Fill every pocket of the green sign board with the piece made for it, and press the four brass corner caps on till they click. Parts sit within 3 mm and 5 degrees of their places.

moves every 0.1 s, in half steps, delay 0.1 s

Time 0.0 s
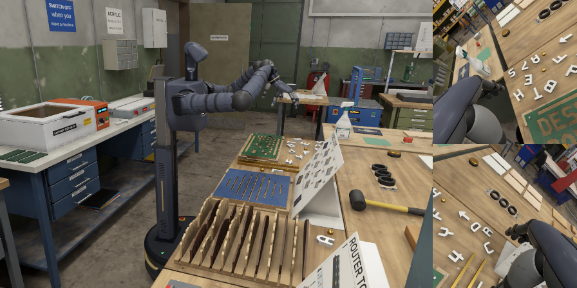C518 R591576642500600500598500480096t515488623i521606624m504606625r487607622l472604602e530560582 L595584753500600500402500520096t515512623i521394624m504394625r487393622l472396602e527585804

hold
R500494500 L500494500
R500480500e500482500 L500482500e500482500
R500464500e500464500 L498466499e500464500
R497452501e500454500 L498452499e503456499
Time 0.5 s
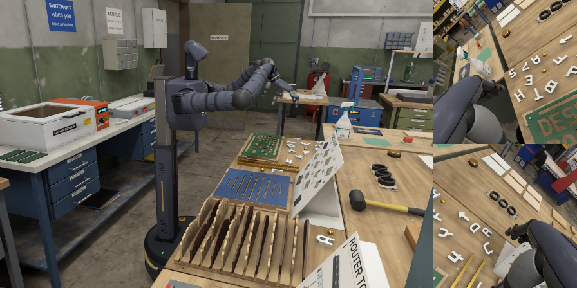C518 R591571642500600500598500480096t515488623i521606624m504606625r487607622l472604602e530555582 L595580753500600500402500520096t515512623i521394624m504394625r487393622l472396602e527581804

R497450501e499454502 L498448499e506458497
R500460500e500462500 L500458500e504464498
R501464498e500464500 L500462500e500464500
R501464498e500464500 L500464500e497462501
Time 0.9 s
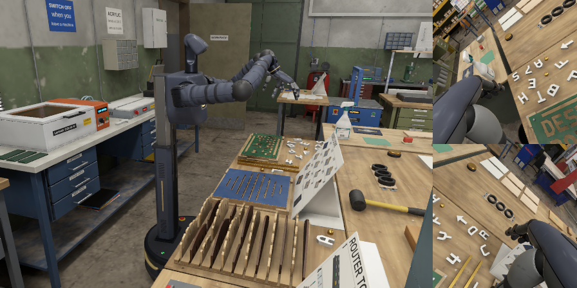C518 R590563642500600500598500480096t515488623i521606624m504606625r487607622l472604602e530548582 L595572753500600500402500520096t515512623i521394624m504394625r487393622l472396602e528574804

R500470500e501466498 L500470500e494462503
R497482501e499478497 L500484500e491472504
R498496499
hold
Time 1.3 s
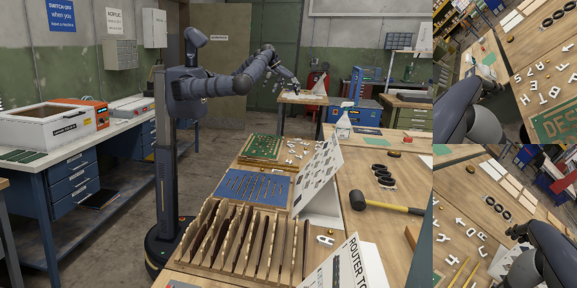C518 R590558642500600500598500480096t515488623i521606624m504606625r487607622l472604602e530542582 L595566753500600500402500520096t515512623i521394624m504394625r487393622l472396602e527566804

hold
hold
L498498499
Lm500503500
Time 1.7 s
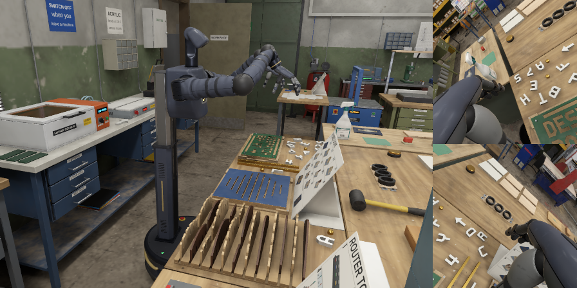C518 R591558642500600500598500480096t515488623i521606624m504606625r487607622l472604602e530542582 L595567753500600500402500520096t515512623i521394624m504394625r487393622l472396602e527567804

Li498500500m500520498r500513502l500503502
Li496500500m500547483r500546492l502524507
Li495500500m502555459r502561468l506556494
Lm502537455r503548450l507560465
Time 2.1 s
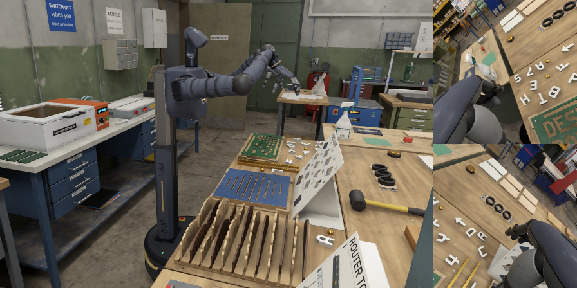C518 R591558642500600500598500480096t515488623i521606624m504606625r487607622l472604602e530542582 L595566753500600500402500520079t515512623i517394624m504443606r488441611l474426609e527567804

Li498500500m502514469r502519456l504536454
Lr501503477l501507468
Ll500499487
Lm500500499r500500498
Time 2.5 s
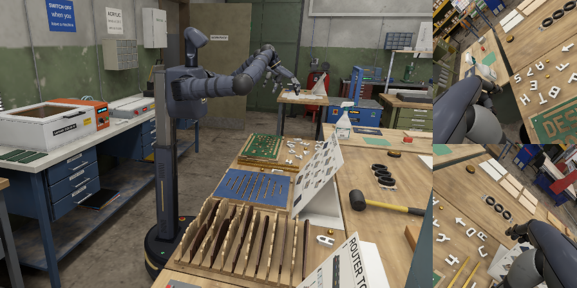C518 R591558642500600500598500480096t515488623i521606624m504606625r487607622l472604602e530542582 L595566753500600500402500520072t515512623i515395624m506457575r490460568l478461563e527567804

Rm500497500 Lm500500499r500500498l501500498
Ri498500500m500480498r500487501l500497502 Ll501500498
Ri496500500m501453483r500460494l502476507
Ri495500500m502445459r502440468l506444494 Ll500500499
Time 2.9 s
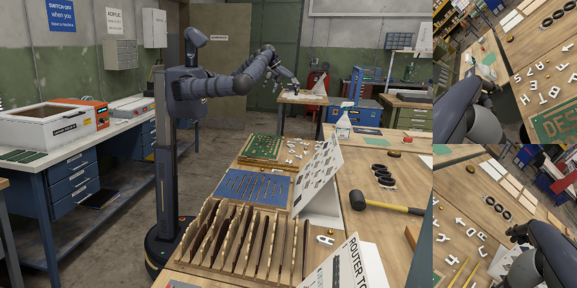C518 R591558642500600500598500480090t515488623i519605624m504581621r487588622l472596606e530542582 L595566753500600500402500520072t515512623i515394624m506457574r490460566l479461560e527567804

Rm502463455r503451451l507440465
Ri498500500m501486469r503478455l504464454
Rl501493468
Rm500499496l500501487
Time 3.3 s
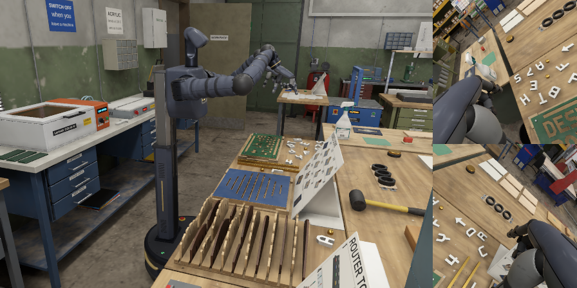C518 R591558642500600500598500480072t515488623i515605624m506544576r490540569l478538565e530542582 L595566753500600500402500520072t515512623i515394624m506457574r490460566l479461560e527567804

Rr500500497
Rl501500497
L499500495501502498500
L497502489504504498500e499490502
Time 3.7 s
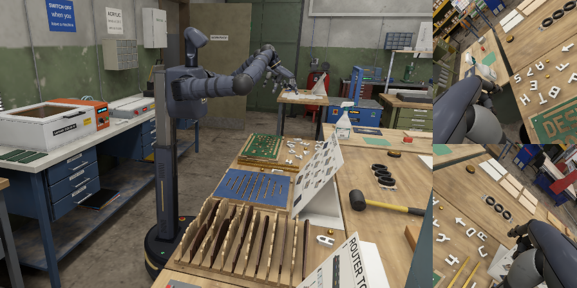C518 R591558642500600500598500480072t515488623i515606624m506543574r490540566l479539560e530542582 L595566752500600500402500520072t515512623i515394624m506457574r490460566l479461560e527567804

L497504482505506496500e494482506
L496504479505508496500e494478506
L493510475507510495500e494478506
L490516473507510495500e487474511
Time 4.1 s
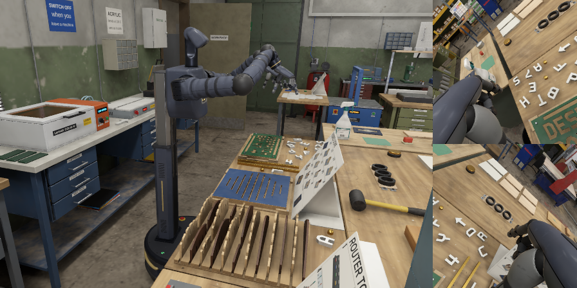C518 R591558642500600500598500480072t515488623i515606624m506543574r490540566l479539560e530542582 L594568748504600505404502526072t515512623i515394624m506457574r490460566l479461560e526562806

L485520473505510496500e485472510
L481526473505512496500e481476512
L476532474504514498500e479476513
L472536477502512501500e475478516
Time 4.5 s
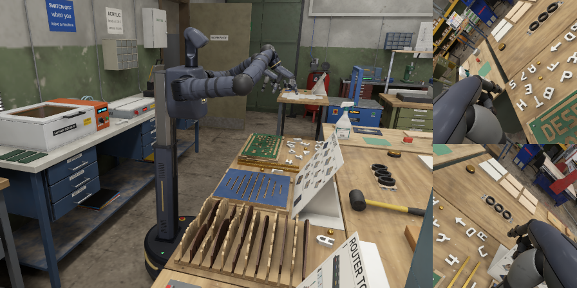C518 R591558642500600500598500480072t515488623i515606624m506543574r490540566l479539560e530542582 L591573743507599509406503534072t515512623i515394624m506457574r490460566l479461560e523558808

Re500500500 L469540478499512502500e473480515
L467542481498512503500e471484514
Re498498499 L466540483495510504500e472488512
L463540484494508506500e471492511
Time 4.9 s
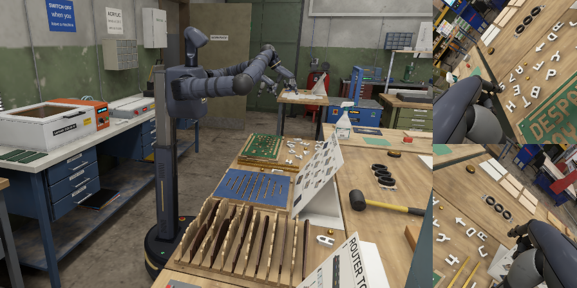C518 R591558642500600500598500480072t515488623i515606624m506543574r490540566l479539560e530541582 L583583738505600507410502543072t515512623i515394624m506457574r490460566l479461560e516553811

L465536485494508506500e473498510
L469532487493506505500e475498507
L472526488493504505500e478500506
L475520490495504504500e484502504
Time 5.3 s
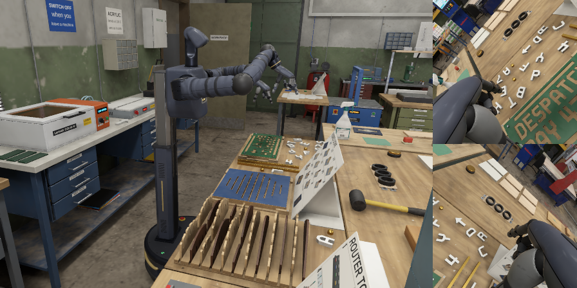C518 R591558642500600500598500480072t515488623i515606624m506543574r490540566l479539560e530541582 L576590735502600502412500547072t515512623i515394624m506457574r490460566l479461560e511553813

L483514493496504502500e489500503
L491508495
L498502499499500502500
R500500500
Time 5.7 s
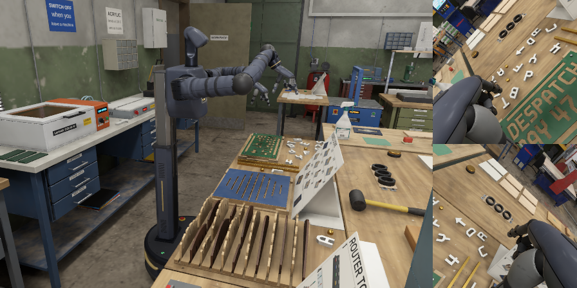C518 R591558642500600500598500480072t515488623i515606624m506543574r490540566l479539560e530541582 L573592734500600500412500548072t515512623i515394624m506457574r490460566l479461560e510553814

L500500500
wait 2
R499500502502500501500
R497502505506500501500
R494504510511500502500
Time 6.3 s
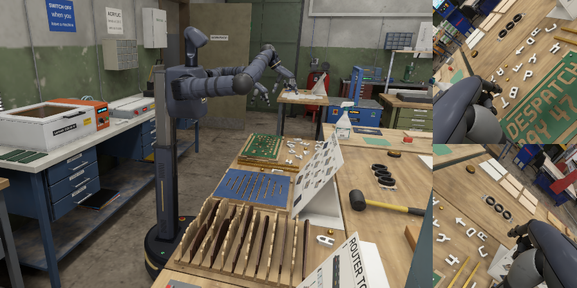C518 R590558642499600501598501480072t515488623i515606624m506543574r490540566l479539560e530542582 L573592734500600500412500548072t515512623i515394624m506457574r490460566l479461560e510553814

R491506516517498503500e491498488
R489508519522498506500e488496484
R484506523528500507500e488498484
R480506530533502510500e488502481
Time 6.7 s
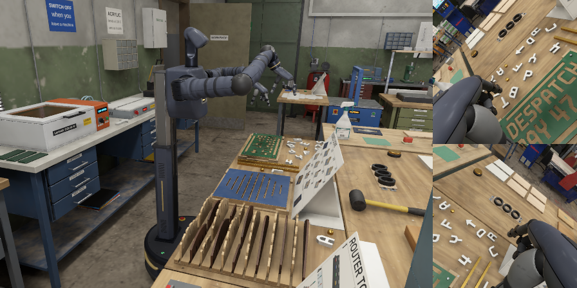C518 R588559647496599515598507481072t515488623i515606624m506543574r490540566l479539560e528542579 L574592734500600500412500548072t515512623i515394624m506457574r490460566l479461560e510554813

R475504536540502511500e483502477
R470500540547504515500e479502472
R464492542553506521500e478502471
R460484542557510526500e476504470
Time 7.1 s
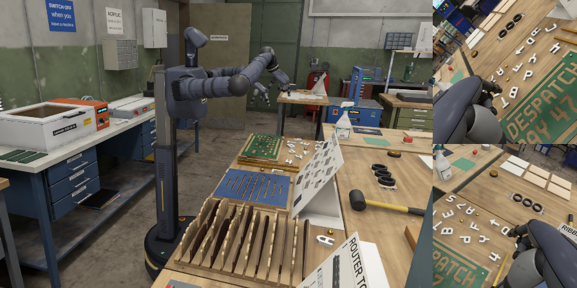C518 R582559656488588545596522483072t515488623i515606624m506543574r490540566l479539560e524542573 L574592734500600500412500548072t515512623i515394624m506457574r490460566l479461560e510554813

R457476542561512530500e474504469
R455466541567516536500e471504467
R457454535570520543500e467506465
R462442526573522549500e466506467
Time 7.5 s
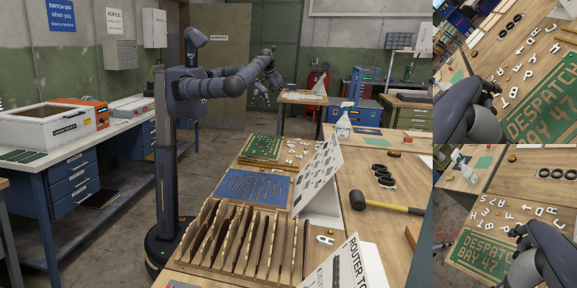C518 R572552667477553581585551491072t515488623i515606624m506543574r490540566l479539560e518543567 L574592734500600500412500548072t515512623i515394624m506457574r490460566l479461560e510554813

R468430516576524556500e461506464
R476420505580528562500e458504464
R488416489580530569500e457506466
R503416471582532575500e454510464
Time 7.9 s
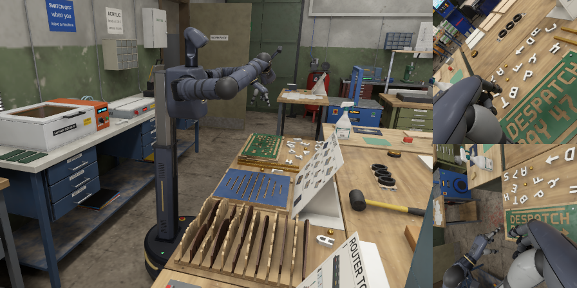C518 R567534670486491599556581515072t515488623i515606624m506543574r490540566l479539560e509543559 L574592734500600500412500548072t515512623i515394624m506457574r490460566l479461560e510554813

R517422454582534577500e451510465
R530432436584534583500e452508470
R540448419585534586500e451512472
R548466405586534587500e450510474
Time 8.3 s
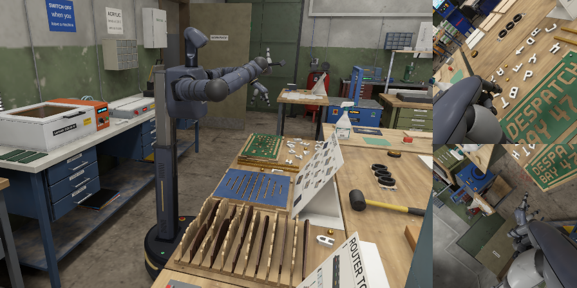C518 R573516658533440573514580559072t515488623i515606624m506543574r490540566l479539560e499545552 L573592734500600500412500548072t515512623i515394624m506457574r490460566l479461560e510554813

R549490394585534588500
R547516386585536588500
R542540383585538586500
R532562385583538585500
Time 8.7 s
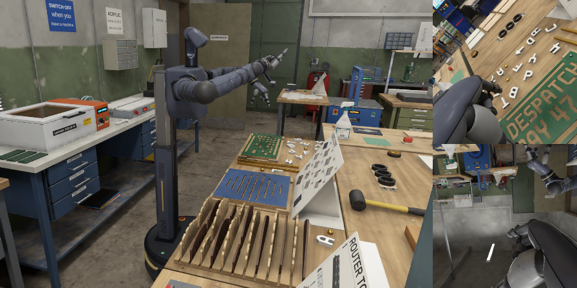C518 R586516633585451518497530595072t515488623i515606624m506543574r490540566l479539560e487547547 L573592734500600500412500548072t515512623i515394624m506457574r490460566l479461560e510554813

R517582390582538582500
R502596397580540578500
R486608409574540575500
R471612421571542573500
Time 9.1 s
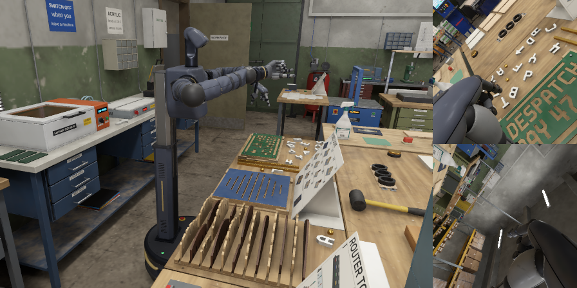C518 R589537608597512477525475593072t515488623i515606624m506543574r490540566l479539560e476549544 L573592734500600500412500548072t515512623i515394624m506457574r490460566l479461560e510554813

R456612436566542570500
R445608447560540564500
R435602460555540561500 L500500500
R429594471548538557500
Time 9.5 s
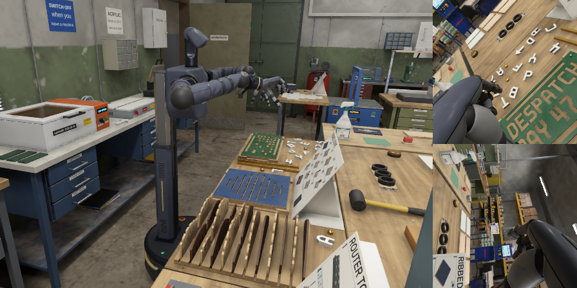C518 R577564594567569472568460562072t515488623i515606624m506543574r490540566l479539560e466551543 L574592734500600500412500548072t515512623i515394624m506457574r490460566l479461560e510554813

R427582479542536552500
R428570489537532549500
R431560495532528544500
R437550498526524538500
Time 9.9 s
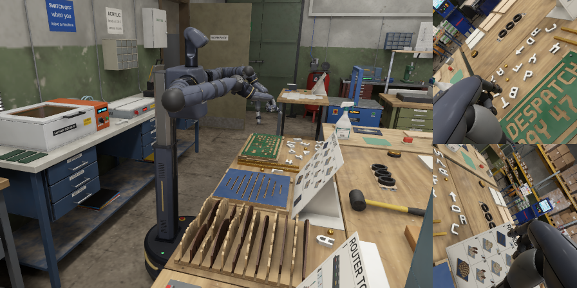C518 R562580591533593483591474533072t515488623i515606624m506543574r490540566l479539560e460553542 L573592733500600500412500548072t515512623i515394624m506457574r490460566l479461560e510554813

R444538500520522533500
R453528501516518528500
R464522502511512520500
R474516501508508514500
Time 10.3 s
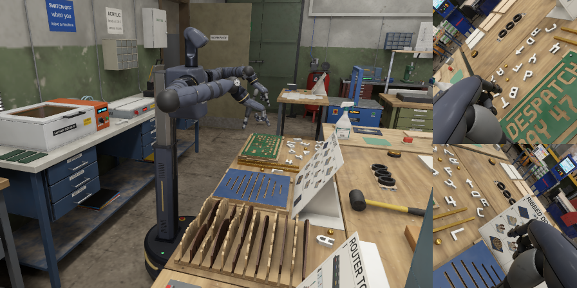C518 R547590591505600497599495513072t515488623i515606624m506543574r490540566l479539560e455553543 L573592733500600500412500548072t515512623i515394624m506457574r490460566l479461560e510554813

R486508501504506509500
hold
hold
hold
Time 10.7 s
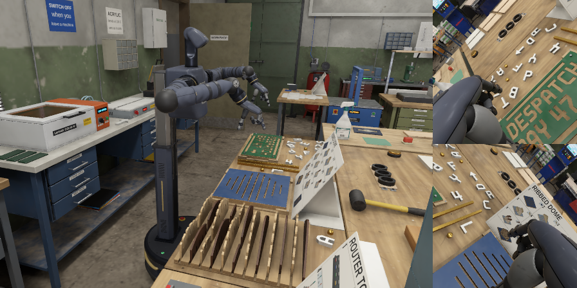C518 R545592591500600500600500510072t515488623i515606624m506543574r490540566l479539560e455553543 L573592733500600500412500548072t515512623i515394624m506457574r490460566l479461560e510554813

R500500500 B500500499
B500500494
B500500487
B500500480
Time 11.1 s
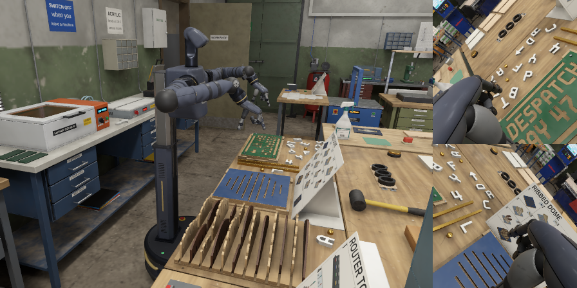C518 R544592591500600500600500509072t515488623i515606624m506543574r490540566l479539560e452553543 L574592732500600500413500549072t515512623i515394624m506457574r490460566l479461560e512554813

R499500497 B500500473
B500500467
R498500499 L499500497 B500500461
R498500499 B500500455
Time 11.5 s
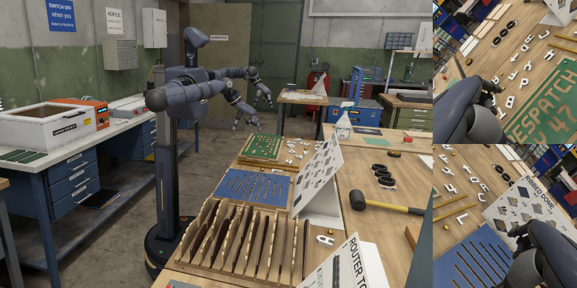C518 R537592584500600500600500501072t515488623i515606624m506543574r490540566l479539560e443553543 L577592724500600500417500555072t515512623i515394624m506457574r490460566l479461560e520554808

B500500449
B500500444
R498500499 B500500440
B500500435
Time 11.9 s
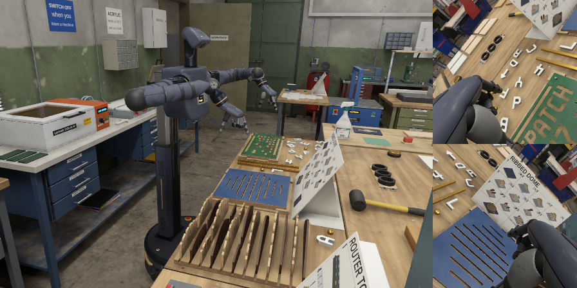C518 R521592573500600500599500486072t515488623i515606624m506543574r490540566l479539560e422554547 L582592704500600500426500567072t515512623i515394624m506457574r490460566l479461560e539554797

L501498498 B500500431
B500500427
B500500424
B500500421
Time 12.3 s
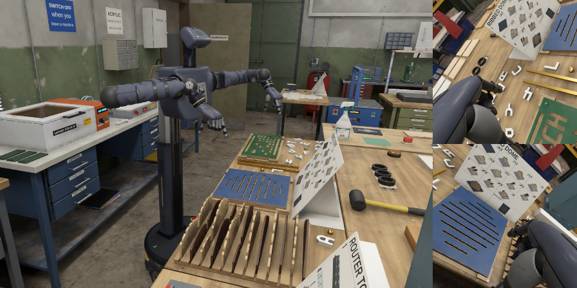C518 R493592561500600500593500463072t515488623i515606624m506543574r490540566l479539560e387554560 L583592674500600500444500583072t515512623i515394624m506457574r490460566l479461560e566553771

B500500419
B500500417
B500500416
B500500416
